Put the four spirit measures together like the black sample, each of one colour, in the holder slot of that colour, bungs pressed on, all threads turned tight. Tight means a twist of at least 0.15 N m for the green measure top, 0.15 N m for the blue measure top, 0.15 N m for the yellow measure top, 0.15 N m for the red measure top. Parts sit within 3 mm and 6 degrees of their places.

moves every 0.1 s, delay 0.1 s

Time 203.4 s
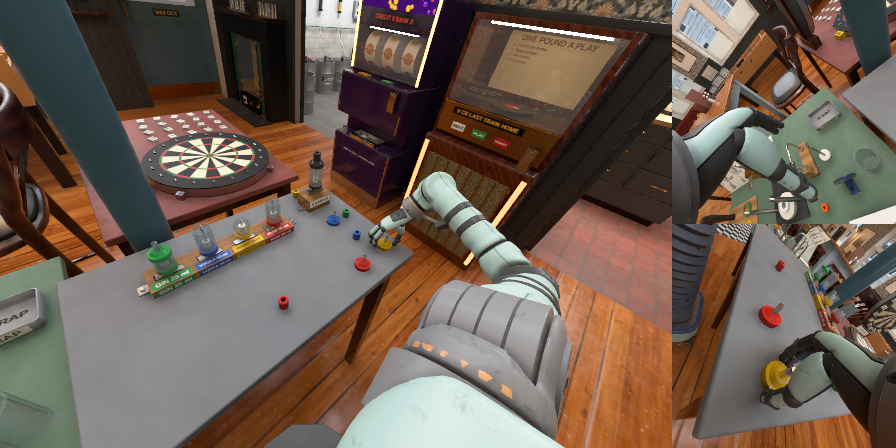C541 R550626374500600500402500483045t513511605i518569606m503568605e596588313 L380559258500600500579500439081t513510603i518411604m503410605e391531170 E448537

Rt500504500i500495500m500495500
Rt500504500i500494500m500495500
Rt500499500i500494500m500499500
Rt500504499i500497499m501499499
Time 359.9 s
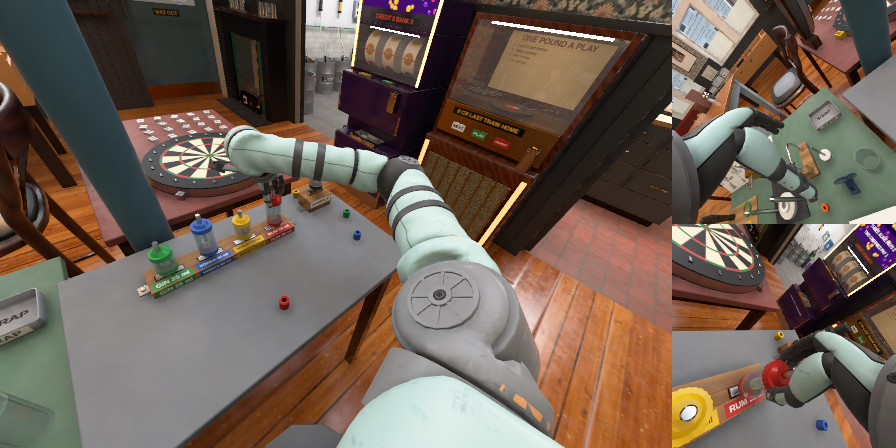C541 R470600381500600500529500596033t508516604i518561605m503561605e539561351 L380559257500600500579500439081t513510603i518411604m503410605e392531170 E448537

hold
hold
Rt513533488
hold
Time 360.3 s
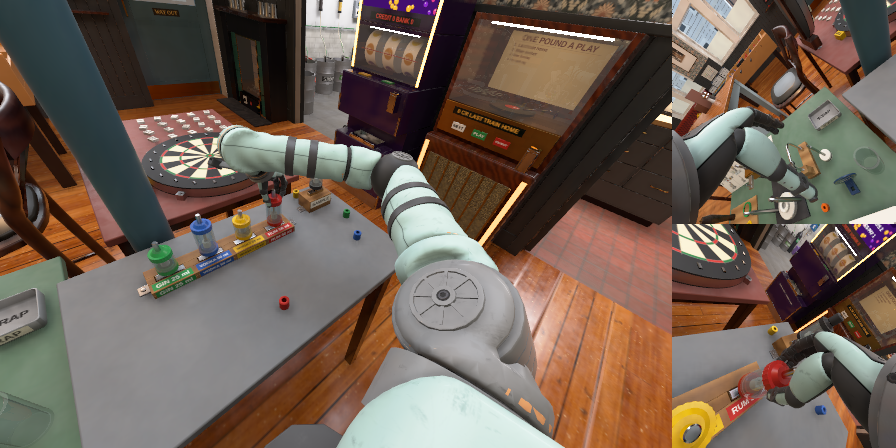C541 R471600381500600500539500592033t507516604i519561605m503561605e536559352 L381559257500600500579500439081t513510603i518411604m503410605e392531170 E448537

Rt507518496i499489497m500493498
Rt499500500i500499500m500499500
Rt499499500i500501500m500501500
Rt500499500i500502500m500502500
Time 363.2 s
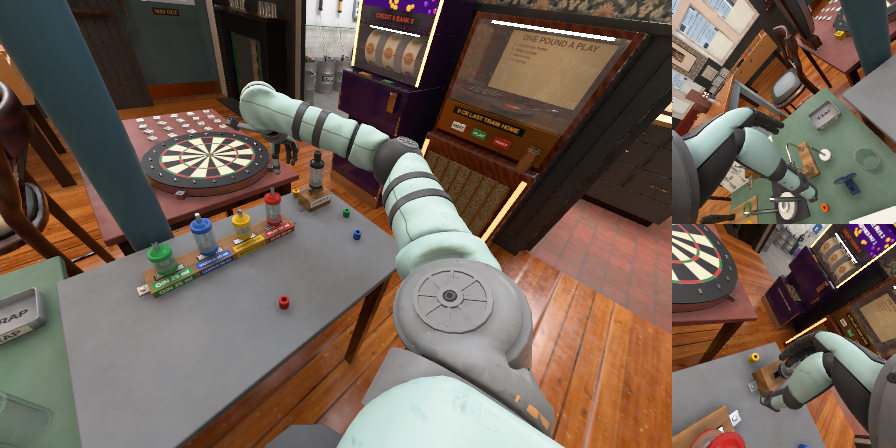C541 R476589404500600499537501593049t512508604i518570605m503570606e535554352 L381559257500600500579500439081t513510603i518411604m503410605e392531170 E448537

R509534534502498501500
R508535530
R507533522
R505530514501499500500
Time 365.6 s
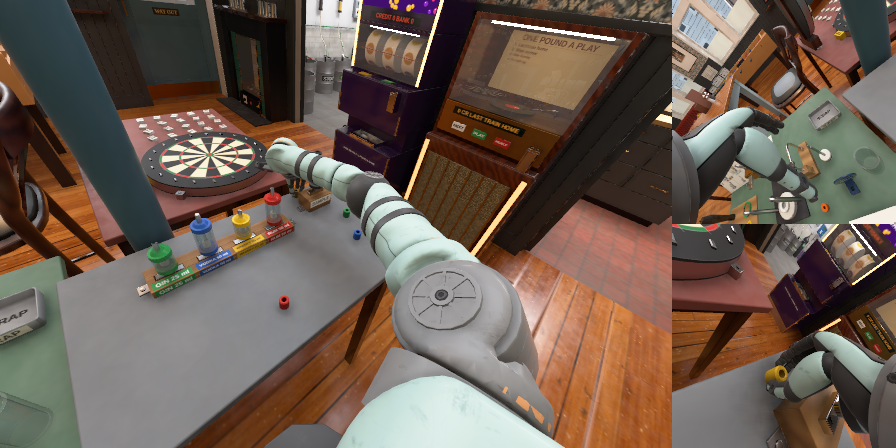C541 R480624424500600500534500594021t513523604i518556606m503557605e526570349 L381559257500600500579500439081t513510603i518411604m503410605e392531170 E448537

Rt500504500i500494500m500495500
Rt500502500i500496500m500495500
Rt500499500i500499500
Rt501510498i500494498m500498499
Rt502519494i499489496m500496498
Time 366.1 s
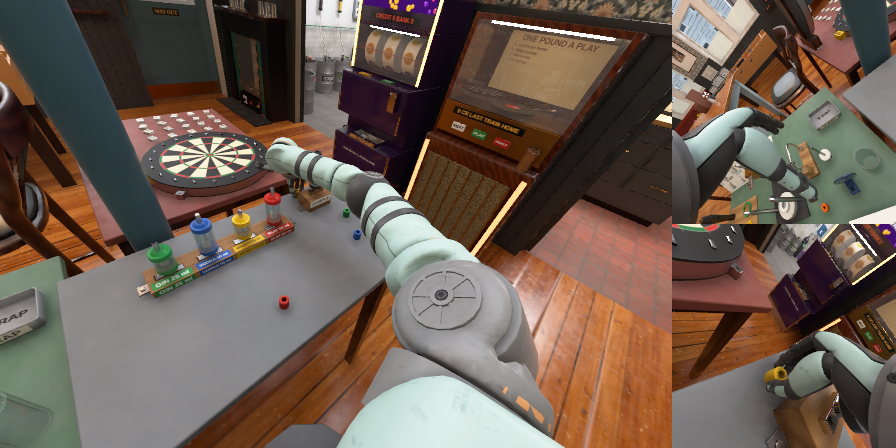C541 R480624424500600500534500594017t513523605i518553606m503552606e526570349 L381559257500600500579500439081t513510603i518411604m503410605e392531170 E448537

hold
Ri499489496m501495497
Ri500488496m501494498
R501499498
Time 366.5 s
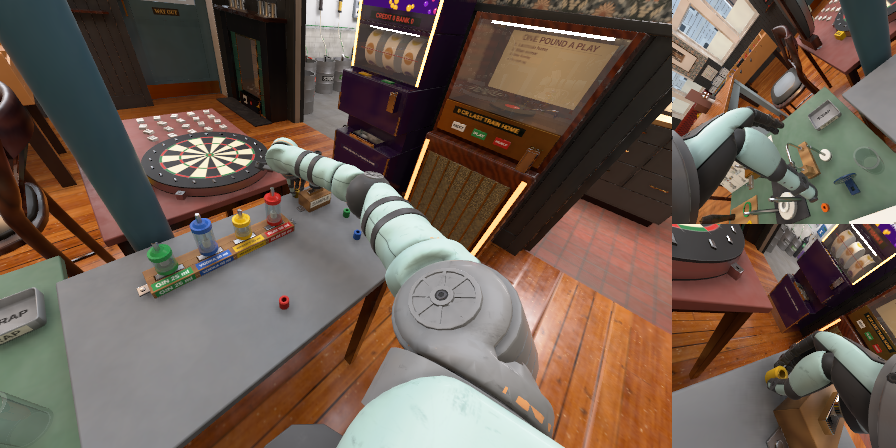C541 R480624424500600500534500594014t513526604i518552606m503552605e526570349 L381559257500600500579500439081t513510603i518411604m503410605e392531170 E448537

Rt501517495m500494498
R501496499t501517494
R500491499
R499484496i498488495
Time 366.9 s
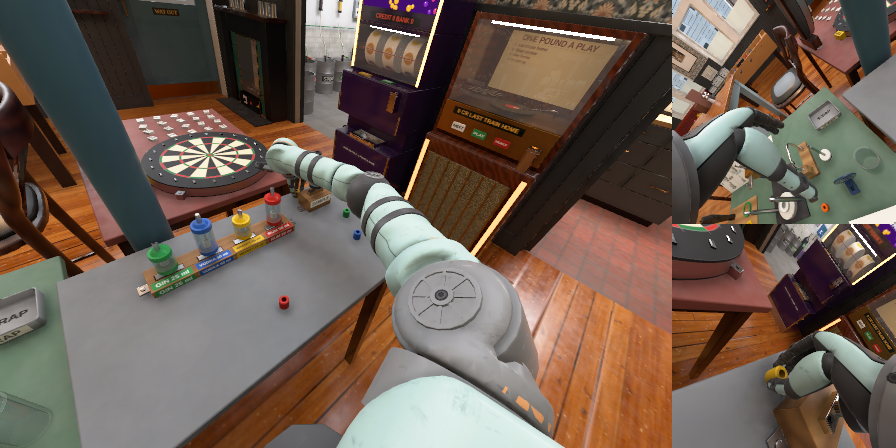C541 R480624424500600500534500594013t513526605i519552606m503552605e526570349 L381559257500600500579500439081t513510603i518411604m503410605e392531170 E448537

R498477492500499500500t502518494i498487495m501493497
R495471485500496501500
R491467477500494500500t502519493
R488466470500493500500t502522492i499485495m501492497
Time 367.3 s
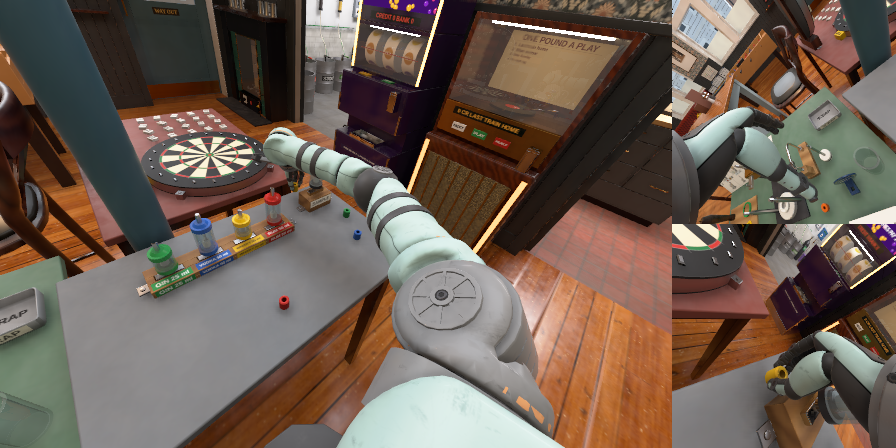C541 R479615421500600500532500595013t513526604i518551605m503552605e530566350 L381559257500600500579500439081t513510603i518411604m503410605e392531170 E448537

R485468465500492500500i499485494
R484470462499491500500m501492496
R483472461499490500500
R482474460499490500500
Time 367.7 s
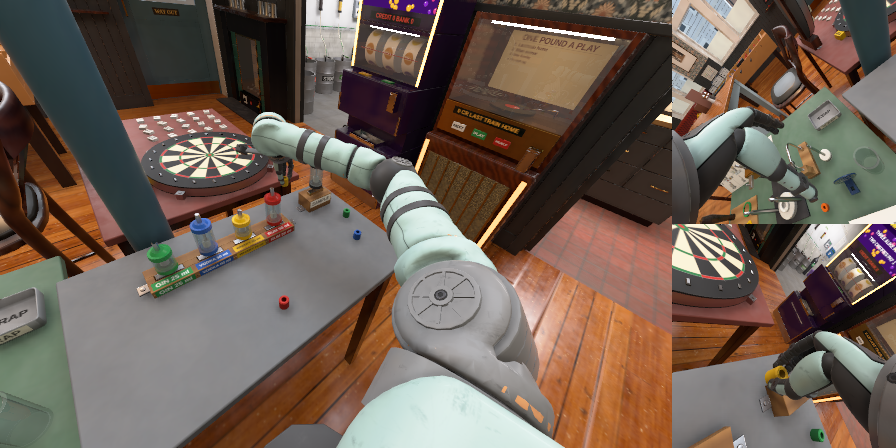C541 R472602407500600501520499598013t512526604i519551605m504552606e537562351 L381559257500600500579500439081t513510603i518411604m503410605e392531170 E448537

R481476458499489500500
R481478457499489500500t504522492
R481480456499489500500
R480484456499489500500
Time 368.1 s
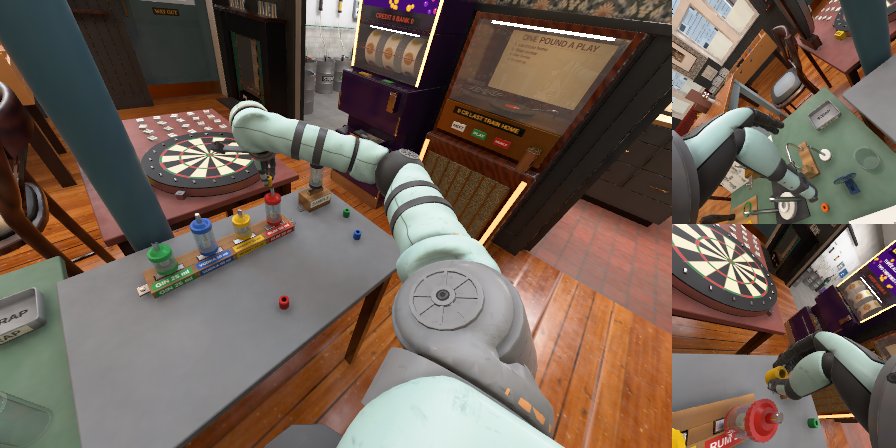C541 R464592389499600501504499600013t512526605i519550605m504552605e538558352 L381559257500600500579500439081t513510603i518411604m503410605e392531170 E448537

R481490458499490500500
R484497463499491500500
R487504471499492500500
R491509480499495500500
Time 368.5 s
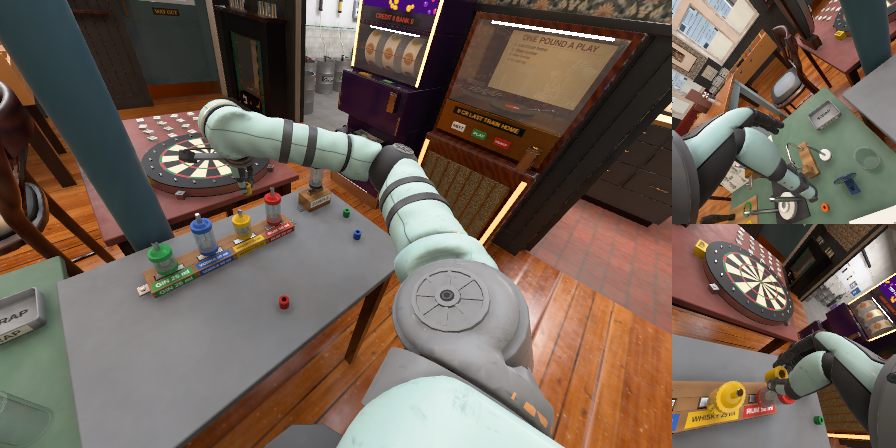C541 R456588372499600501488499599013t512526605i519551605m504552605e534556352 L381559257500600500579500439081t513510603i518411604m503410605e392531170 E448537

R496510489499497500500
R499508495
R500503498t504523491m500492497
hold
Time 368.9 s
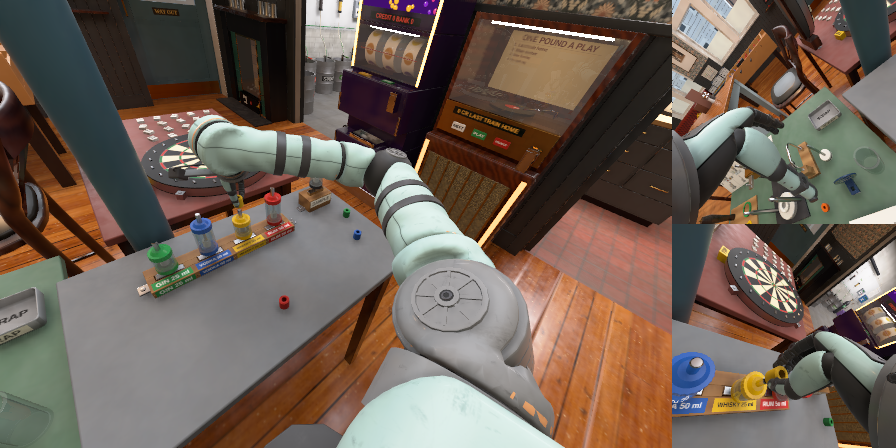C541 R453592366499600500483500599013t513526605i519551605m504552605e532558352 L381559257500600500579500439081t513510603i518411604m503410605e392531170 E448537

hold
hold
Re495511498
Re494518497
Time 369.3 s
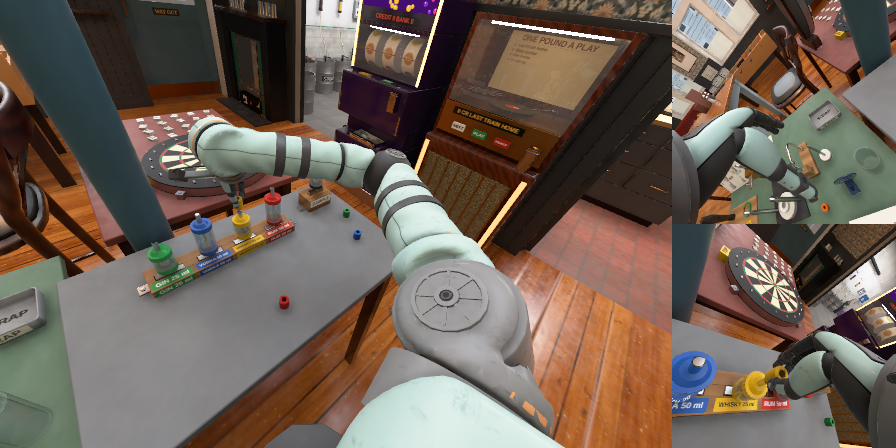C541 R453592366499600500483500599013t513526605i519551605m503552605e532559352 L381559257500600500579500439081t513510603i518411604m503410605e392531170 E448537

hold
hold
hold
R501500498
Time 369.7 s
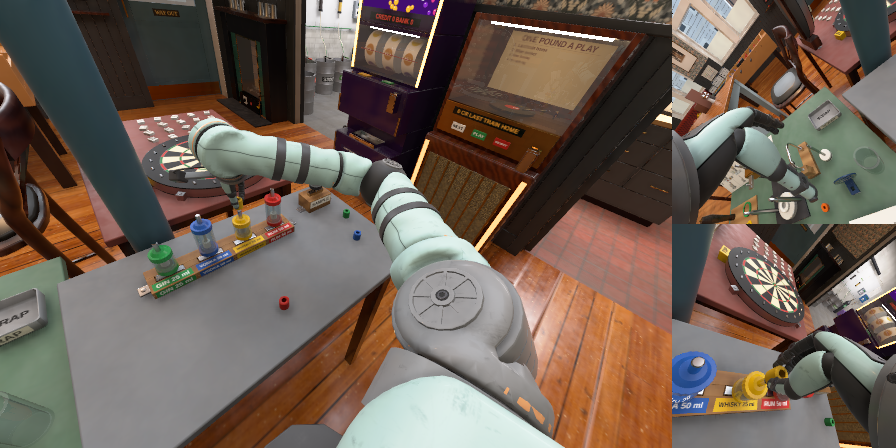C541 R453593366499600500483500599013t513526605i519551605m503552605e531563351 L380559258500600500579500439081t513510603i518411604m503410605e392531170 E448537

R501503498
R501504499
R501503499
R501503499t505522491i497485494
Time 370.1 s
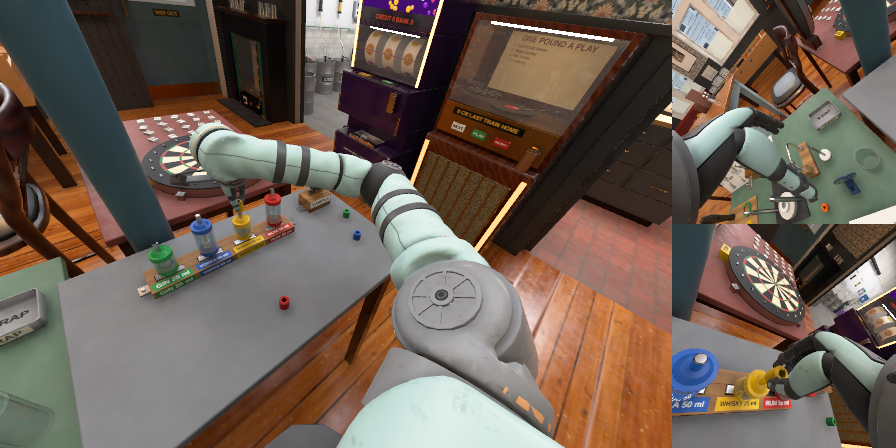C541 R453595366499600500483500599013t513526605i519551605m503552605e531564351 L380559258500600500579500439081t513510603i518411604m503410605e392531170 E448537

R501503499
R501504499
R501505499
R501506499t500522491
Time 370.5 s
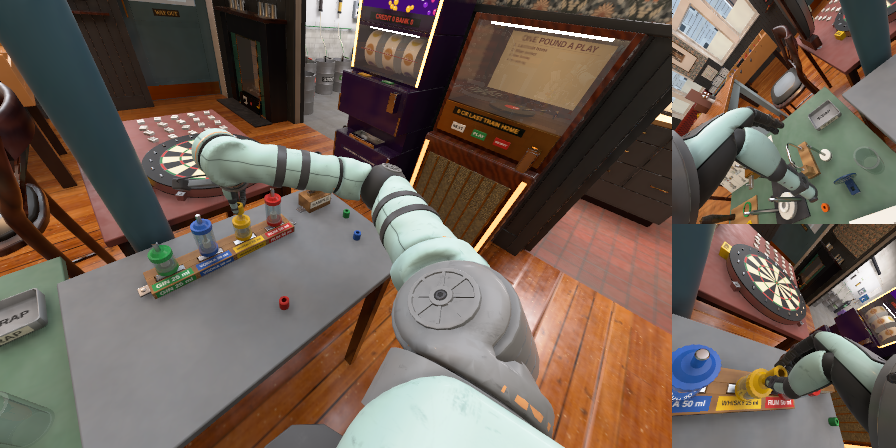C541 R453597366499600500483500599012t517526604i517552605m503551605e532565351 L380559258500600500579500439081t513510603i518411604m503410605e392531170 E448537

R500508499499500499500
R500509499t497521492m501494498
R500508499
R501509499
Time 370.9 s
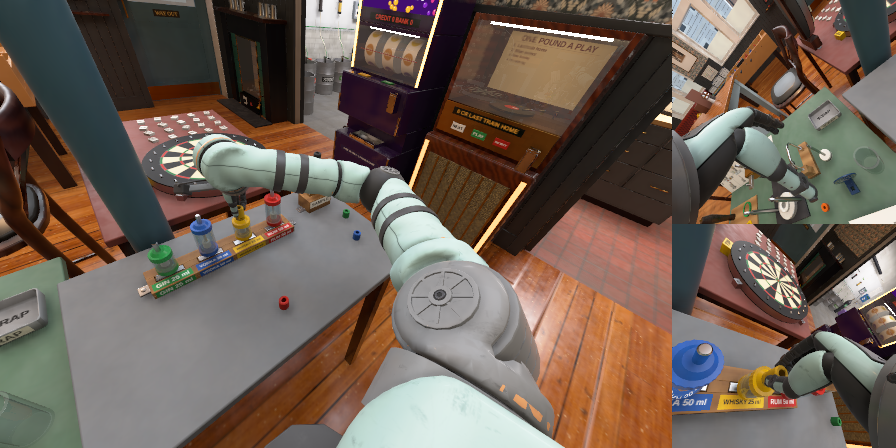C541 R453600366500600500483500598012t518527604i516552605m504550605e531567351 L380559258500600500579500439081t513510603i518411604m503410605e392531170 E448537

R501509499t496521492
R500507499
hold
hold
R501499500500500500500t496521492
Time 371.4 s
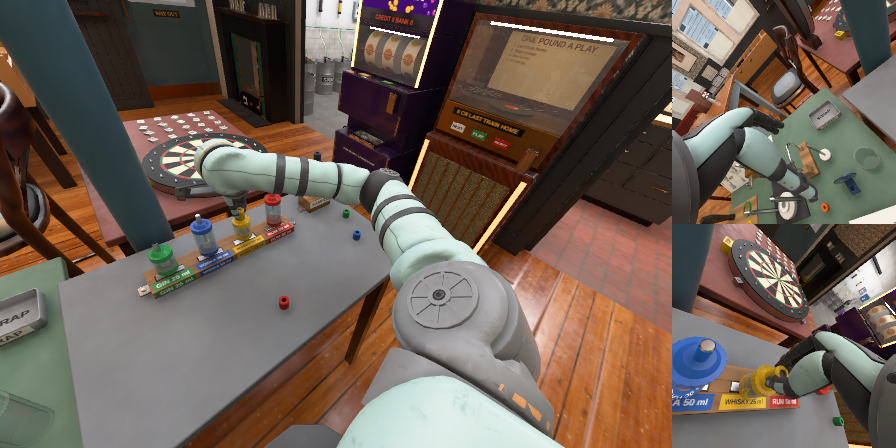C541 R453601367500600500483500599012t517527604i516552605m504551605e531568351 L380559258500600500579500439081t513510603i518411604m503410605e391531171 E448537

hold
hold
Rt495522492
R501500499
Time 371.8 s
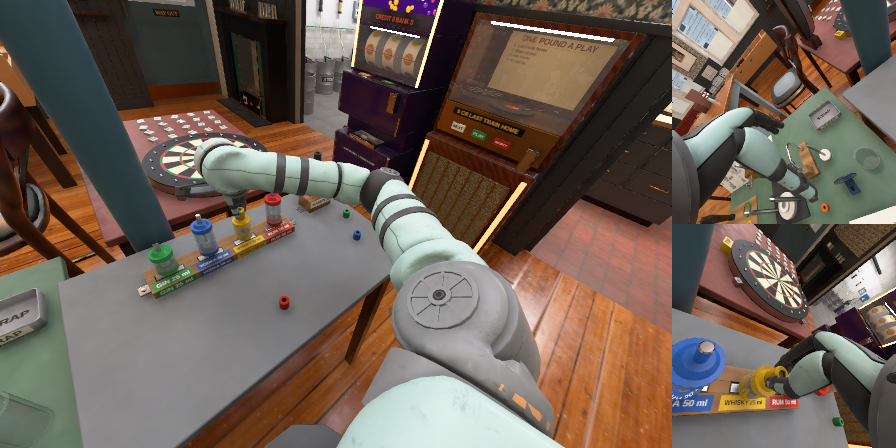C541 R453601367500600500483500599013t516526605i516552605m504551605e532568351 L380559258500600500579500439081t513510603i518411604m503410605e392531170 E448537

R501498499
hold
R501499500
hold
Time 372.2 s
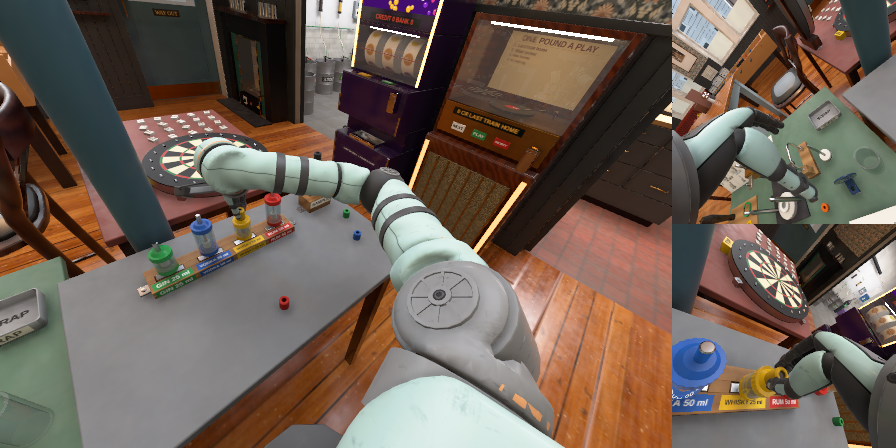C541 R453601366500600500483500599013t514526605i516551605m504551605e532567351 L380559258500600500579500439081t513510603i518411604m503410605e392531170 E448537

R501498499i501486495
hold
hold
hold
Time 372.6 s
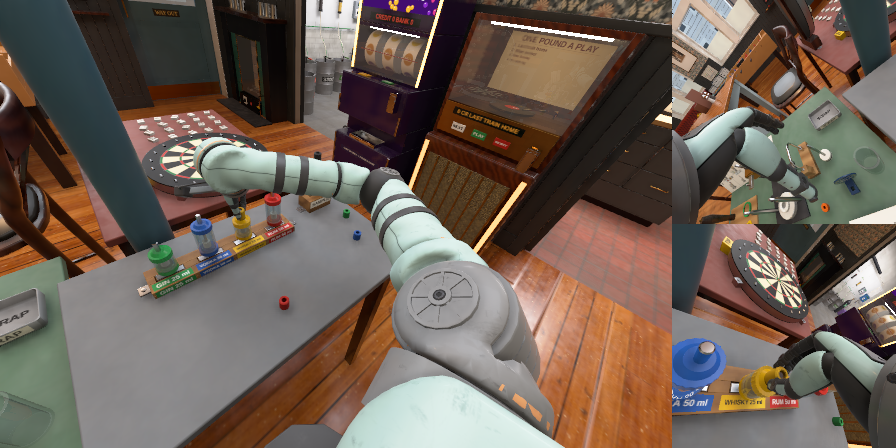C541 R453601366500600500483500599013t512526605i518550605m504552606e532567351 L380559258500600500579500439081t513510603i518411604m503410605e392531170 E448537

R501499499t499519493i499489496m500492496
R501501499t500508498i499496499m500497499
R502504498t502499500i500501500m501500500
R502505499t502499500i500501500m500501500
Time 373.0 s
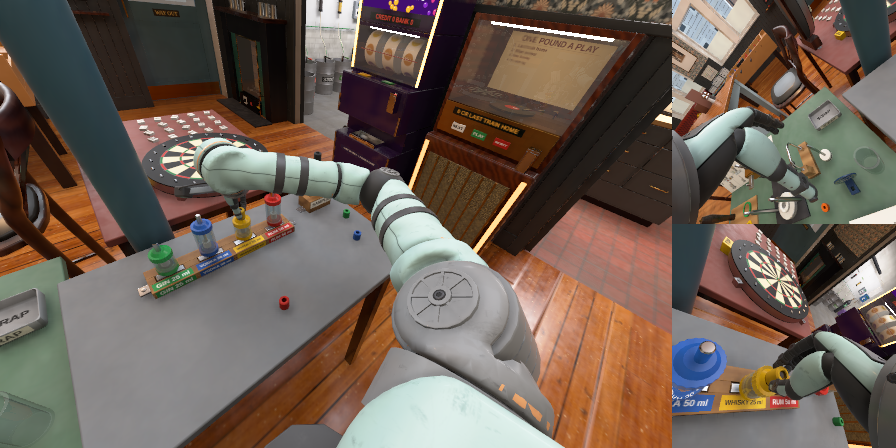C541 R453601366500600500483500599014t510525605i519551605m504553606e532568351 L380559258500600500579500439081t513510603i518411604m503410605e392531170 E448537

Rt501498500i500502500m500502500
Rt501498500i500502500m500502500
Rt500496500i500505500m500505500
Rt501493500i499509500m500507500
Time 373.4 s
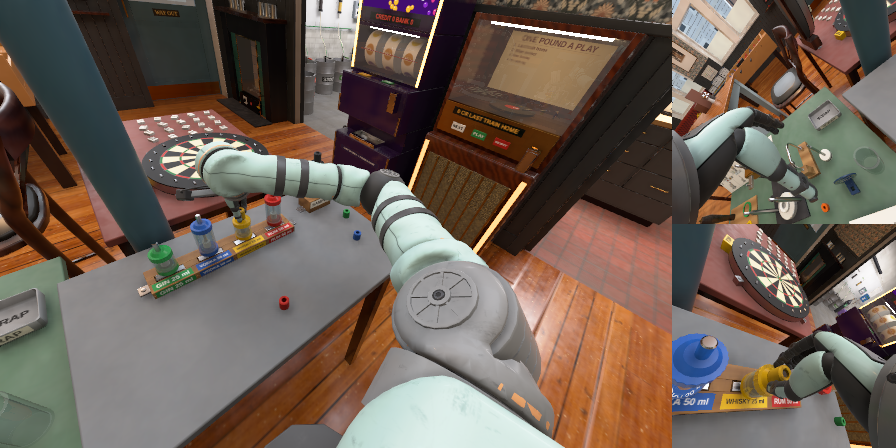C541 R453602366500600500483500599019t512522605i519553606m504555606e532568350 L380559258500600500579500439081t513510603i518411604m503410605e392531170 E448537

R501498498t501495500m500505500
Ri499504500
Rt501500500
hold
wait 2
